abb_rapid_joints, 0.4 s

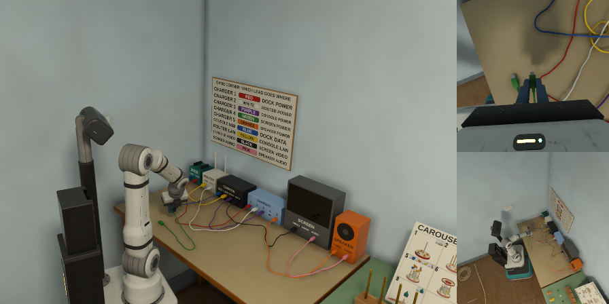R joints -41 -5 134 33 36 -71, 301 304 69, 2 44 -90, 100 -4 1, 13. Torso joints 282. Base. Camera -265 -1194 970, 46 81 -36, 87 -49 3
MoveAbsJ [-41.0,-5.1,134.3,32.7,36.4,-70.9], vmax, fine, tool0;
g_MoveTo 12.7;
Set_torso [281.8];
Set_base [0.0,0.0,0.0];

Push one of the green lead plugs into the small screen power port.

MoveAbsJ [-32.4,-10.8,127.2,24.7,46.9,-58.7], vmax, fine, tool0;
g_MoveTo 6.5;
Set_base [-0.1,0.0,0.0];
